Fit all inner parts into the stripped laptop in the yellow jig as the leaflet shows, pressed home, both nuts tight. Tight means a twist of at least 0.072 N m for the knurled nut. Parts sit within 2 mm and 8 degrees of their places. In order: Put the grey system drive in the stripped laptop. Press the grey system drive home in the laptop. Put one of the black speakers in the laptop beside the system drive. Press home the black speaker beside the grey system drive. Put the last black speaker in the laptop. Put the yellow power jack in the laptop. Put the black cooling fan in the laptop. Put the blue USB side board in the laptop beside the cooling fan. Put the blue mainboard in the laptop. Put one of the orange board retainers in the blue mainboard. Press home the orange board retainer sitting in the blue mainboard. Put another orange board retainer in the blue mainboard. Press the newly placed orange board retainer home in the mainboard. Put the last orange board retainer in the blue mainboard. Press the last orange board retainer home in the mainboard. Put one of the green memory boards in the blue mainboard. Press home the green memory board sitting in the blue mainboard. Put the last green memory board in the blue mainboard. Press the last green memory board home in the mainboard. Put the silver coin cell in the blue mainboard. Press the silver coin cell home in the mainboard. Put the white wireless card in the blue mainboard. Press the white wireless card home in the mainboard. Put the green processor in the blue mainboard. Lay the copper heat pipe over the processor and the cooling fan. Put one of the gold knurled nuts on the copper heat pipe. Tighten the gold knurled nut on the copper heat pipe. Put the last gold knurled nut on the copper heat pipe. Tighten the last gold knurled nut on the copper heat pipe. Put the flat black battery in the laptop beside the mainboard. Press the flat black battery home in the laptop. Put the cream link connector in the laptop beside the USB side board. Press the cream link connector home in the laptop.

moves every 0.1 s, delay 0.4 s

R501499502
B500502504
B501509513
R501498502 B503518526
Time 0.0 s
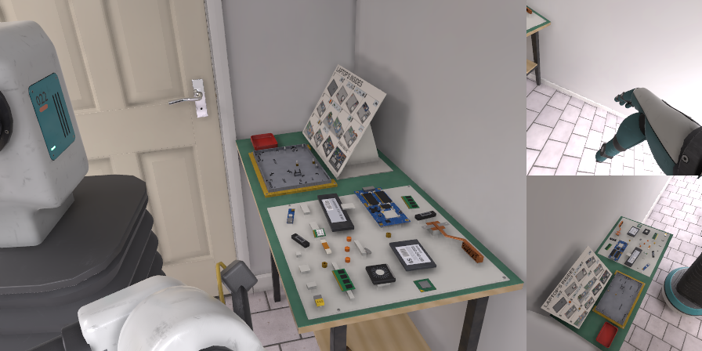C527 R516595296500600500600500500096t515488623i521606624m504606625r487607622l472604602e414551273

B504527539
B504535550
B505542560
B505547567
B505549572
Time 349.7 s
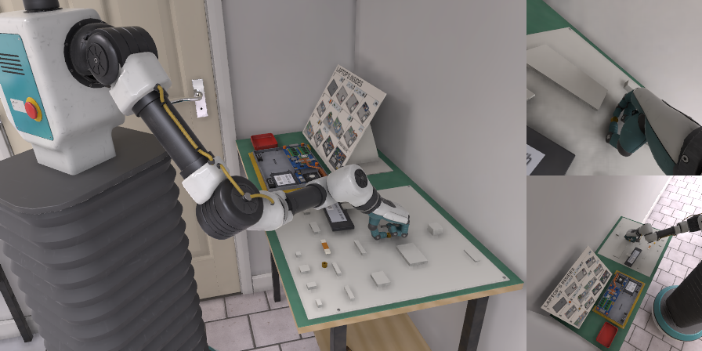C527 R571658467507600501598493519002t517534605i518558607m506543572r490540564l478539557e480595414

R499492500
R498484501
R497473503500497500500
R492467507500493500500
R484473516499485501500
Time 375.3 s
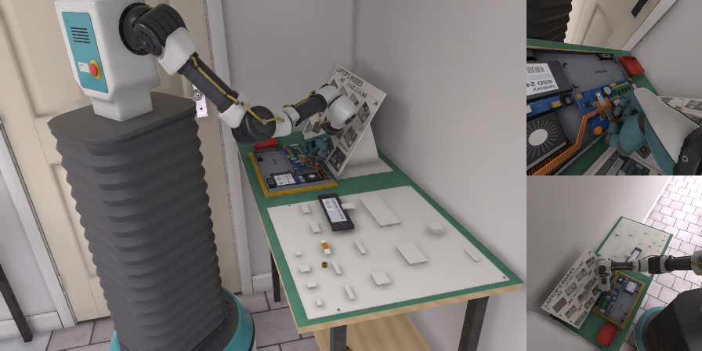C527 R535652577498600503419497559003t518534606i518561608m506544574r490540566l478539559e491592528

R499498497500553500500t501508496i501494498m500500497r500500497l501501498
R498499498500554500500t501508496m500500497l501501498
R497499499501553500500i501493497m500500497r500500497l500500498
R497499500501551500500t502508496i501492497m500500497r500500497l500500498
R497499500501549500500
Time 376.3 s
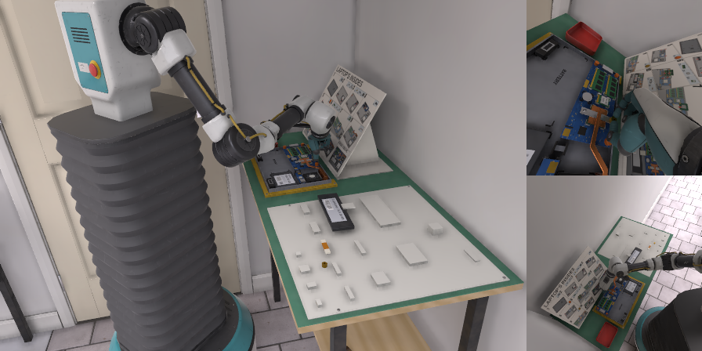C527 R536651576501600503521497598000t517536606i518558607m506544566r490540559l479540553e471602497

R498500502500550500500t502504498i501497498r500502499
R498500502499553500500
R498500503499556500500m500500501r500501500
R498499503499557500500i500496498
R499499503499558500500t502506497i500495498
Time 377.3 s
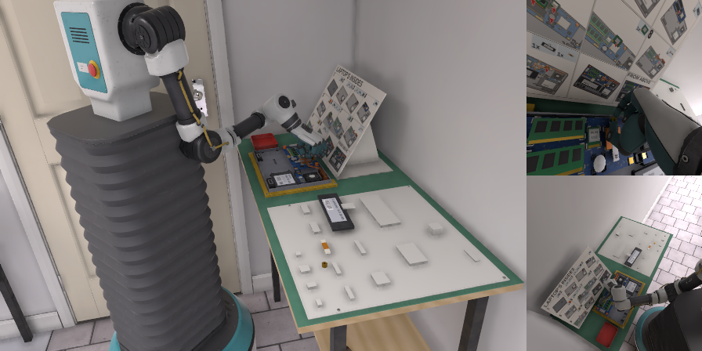C527 R534651575503600500587497451001t517536606i518559607m506545563r490543556l478542551e451609537

Rt500498500
R499499500500493500500t501499500i500501500m500499505r500499502l501498502
R500499500500472500500m500499506r500498506l500499503
R500499499500453500500t501499500m500500506r500499504l501498506
R499498499500444500500m500500506r500499503l500499504
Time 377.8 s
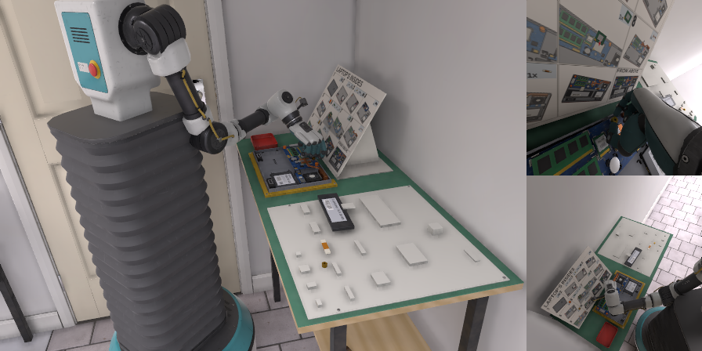C527 R535651576503600498578496437006t516533606i518562608m506545563r490543556l478542551e453608540

R499498499500442500500m500500506r500500502
R500498500501444499500l500500502
R501498501501447499500r500500502
R500498502501450500500r500500502
R500498502500452500500r500500502l500500502
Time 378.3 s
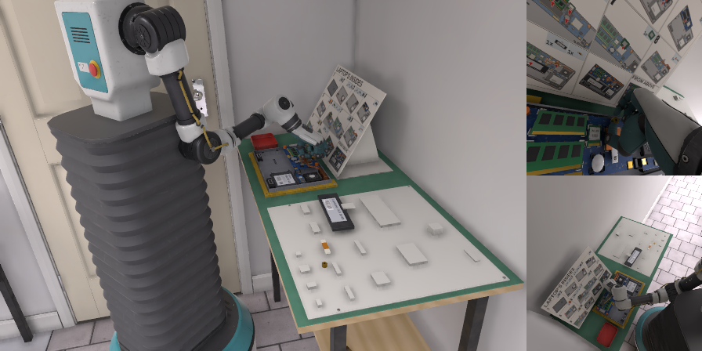C527 R535652576503600500599497511006t517532606i518562608m506543572r490541562l478540556e449612520

R500498501500453500500r500500502
R499498501501453501500
R499498501501453501500r500499501
R500497502501453500500
R500498502500452500500
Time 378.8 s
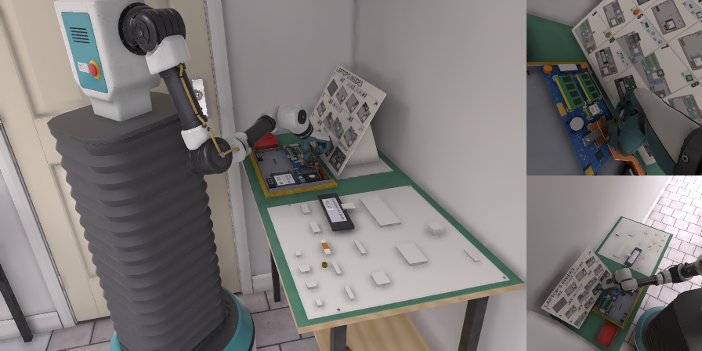C527 R535651576503600502559497581006t517532606i518562608m506544574r490541564l478540559e464606499

R500498502500450501500
R499497502500447501500
R499497502500446501500t500501500i500499500
R498497502500445501500t500504499i500496499m500500499r500500499l501500499
R497497502500455501500t500501500i500499500m500500501r500500501l501499500
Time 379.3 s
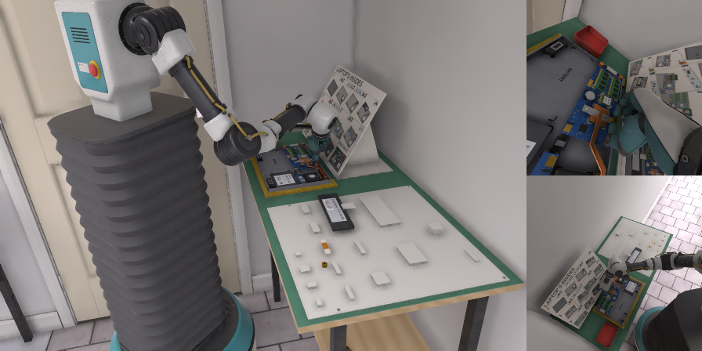C527 R535652576500600503476497597007t517532606i518562608m506544574r490540566l478540560e483598506

R496496501499475501500t500504498i500496498m500500499r500501499l501500499
R498497499499502500500t501507497i501493497m500500497r500500497l500500497
R499498498499530500500t501509496i501492496r500500497l501500497
R499499498500548500500m500500497r500500497l501500497
R499499498500555500500i501493497m500500497r500500497l501501498
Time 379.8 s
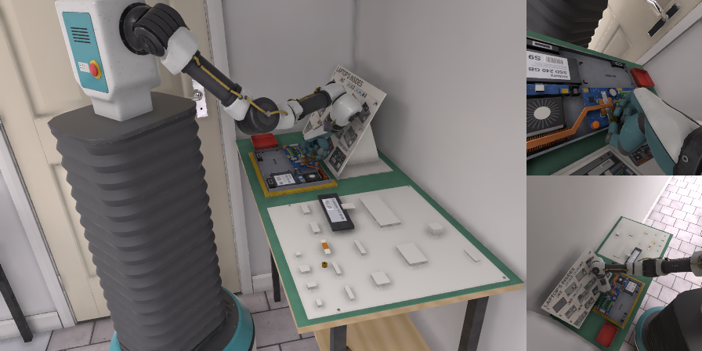C527 R535652577497600503410496544003t517534606i518561607m506543574r490540566l479539559e492590533

R498499498500555500500m500500497l500500498
R497499499501552500500t502507497m500500497r500500497l500500498
R497499500501550500500m500500497l500500498
R497499500501548500500m500500497r500501497l500501498
R497499501501547500500
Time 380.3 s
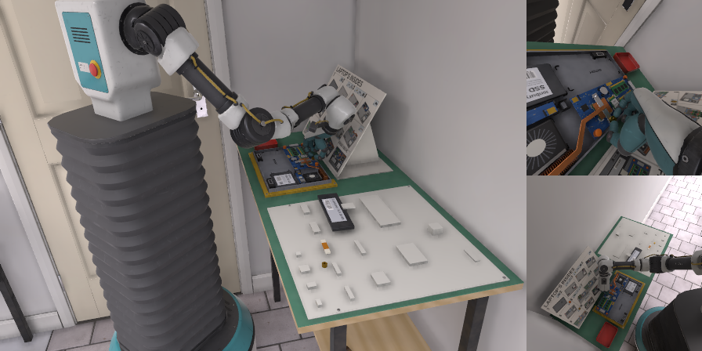C527 R536651577499600502457497590000t517536605i518559607m506544569r490540561l479540555e484597507

R497499501501546500500m500501497l500501498
R497499501501547500500
R497499502500547500500t502508496r499501499l500501499
R497500502500549500500
R497500502500551500500
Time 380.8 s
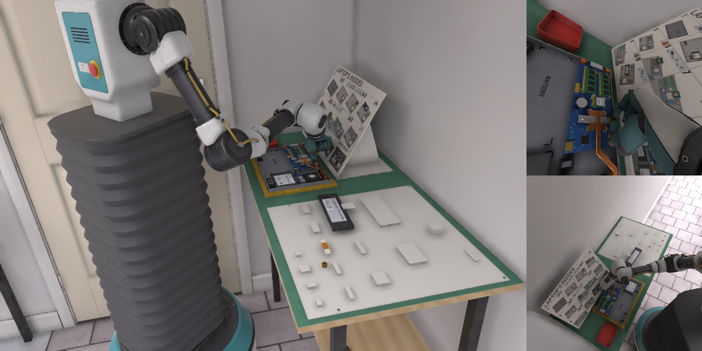C527 R536651576501600503543497590000t517536606i518558607m506544565r490541558l479541552e466605498

R498500503499555500500i501493497r500502499
R498500503499557500500
R498500503499557500500t503508497
R499500504499558500500t503507497
R499499504499544499500t501503499i500497499
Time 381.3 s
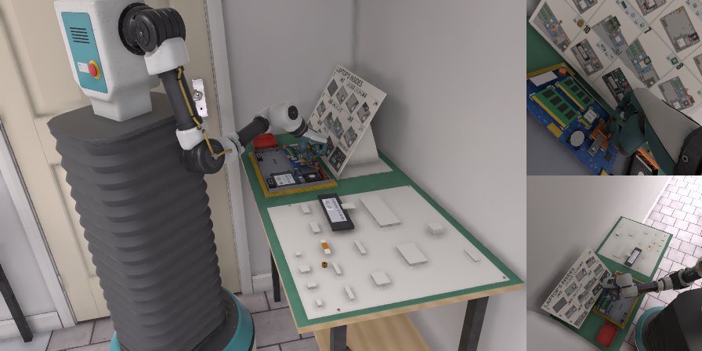C527 R535651575503600502597497523001t516536606i518558607m506545563r490542557l478542551e449612519

R500499503499522499500t500499500i500501500
Rt500497500i500502500
Ri500503500
hold
Rt500499500
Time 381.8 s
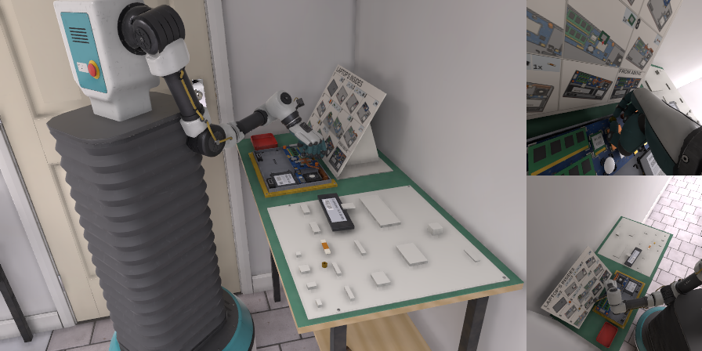C527 R534651575503600498578496438001t516536606i518558607m506545563r490543556l478542551e453609539

Rt501499500m500499505r500498503l501498502
Ri500501500m500498507r500496504l501497503
Rt501499501m500499509r500499505l500498505
Rm500500506r500499503
Rm500501504r500500502
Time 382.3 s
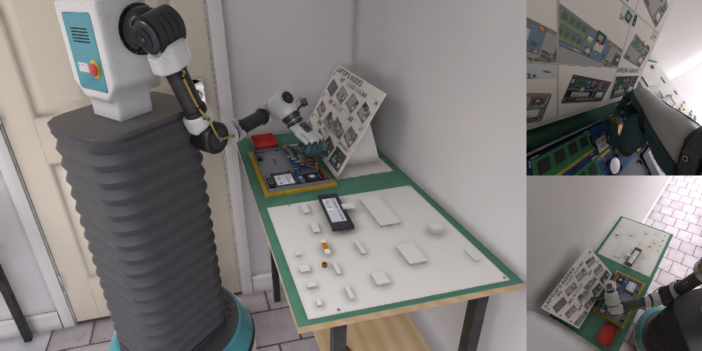C527 R535651576503600498577496437005t516533606i518561607m506544564r490543556l478541551e453608540

R499499500500485500500t500499500r500500502l501500502
R500499500500462500500r500500502
R500499499500447500500m500500501r500500502l501500502
R499498499501444500500r500500502l500500502
R499497499501444500500r500500502
